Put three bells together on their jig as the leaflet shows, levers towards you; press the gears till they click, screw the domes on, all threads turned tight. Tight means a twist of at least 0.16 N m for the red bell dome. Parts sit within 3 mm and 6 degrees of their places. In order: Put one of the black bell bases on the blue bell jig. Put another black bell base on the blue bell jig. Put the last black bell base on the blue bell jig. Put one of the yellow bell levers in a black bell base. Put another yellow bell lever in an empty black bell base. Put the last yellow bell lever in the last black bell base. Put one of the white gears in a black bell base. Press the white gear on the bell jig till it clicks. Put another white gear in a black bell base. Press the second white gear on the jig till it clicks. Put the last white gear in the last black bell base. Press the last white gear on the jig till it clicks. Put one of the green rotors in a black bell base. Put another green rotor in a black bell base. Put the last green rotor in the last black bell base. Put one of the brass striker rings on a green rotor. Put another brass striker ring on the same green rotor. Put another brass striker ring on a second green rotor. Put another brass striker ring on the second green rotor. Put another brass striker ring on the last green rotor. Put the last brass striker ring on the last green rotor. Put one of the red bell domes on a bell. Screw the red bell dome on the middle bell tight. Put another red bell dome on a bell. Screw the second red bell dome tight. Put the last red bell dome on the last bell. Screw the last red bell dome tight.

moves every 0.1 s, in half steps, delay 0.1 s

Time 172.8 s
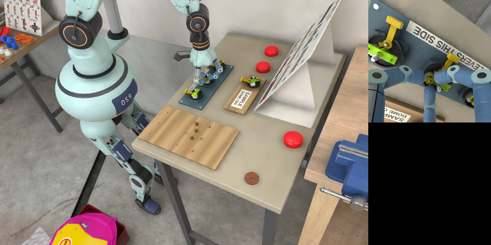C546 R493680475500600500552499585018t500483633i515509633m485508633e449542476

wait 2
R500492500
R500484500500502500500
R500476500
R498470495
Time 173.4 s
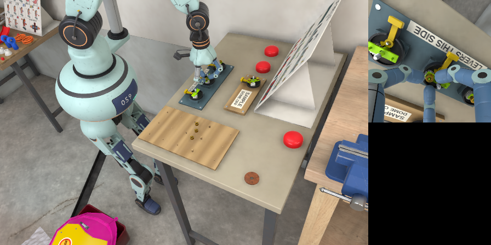C546 R493678475501600500553499585018t500483633i515509633m485508633e446540477

R495464478502508501500
R489460453502520501500
R484468423500540500500
R477482400499556502500
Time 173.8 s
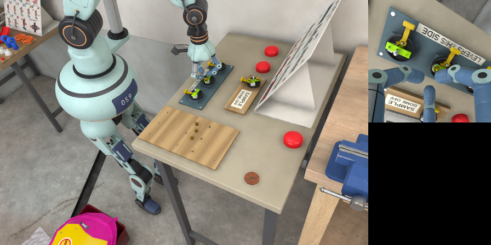C546 R491669464501600501566499575018t500483633i515509633m485508633e439536473

R475496390499562502500
R475508386499566502500
R476524389499566502500
R477536396497562501500
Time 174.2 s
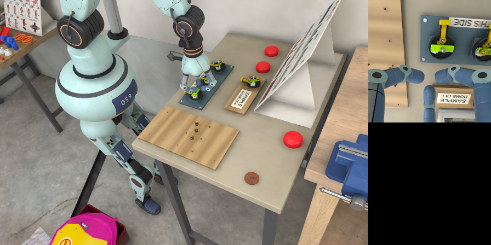C546 R486669443500600502591499541018t500483633i515509633m485508633e438538463

R481544415497546501500
R486542438497530501500
R490536464497516501500
R498526486498506499500
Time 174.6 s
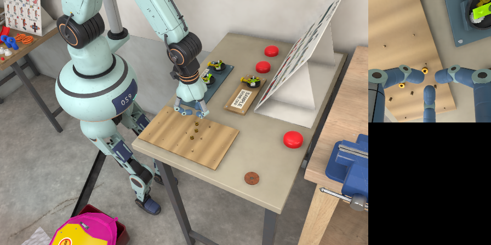C546 R482678426500600501599500511018t500483633i515509633m485508633e442544453

R499514497500502500500
hold
R500500500
hold
hold
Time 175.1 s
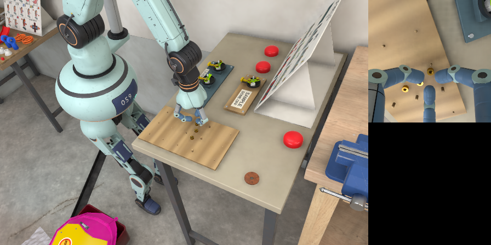C546 R482681425500600501600500509018t500483633i515509633m485508633e443545452

R502510501
R503520499498500499500
R503524499
R500524500
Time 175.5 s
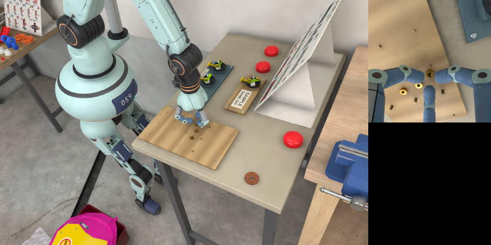C546 R482685425500600500600500509018t500483633i515509633m485508633e445547451

R500520500
R500514500
R500508500
hold
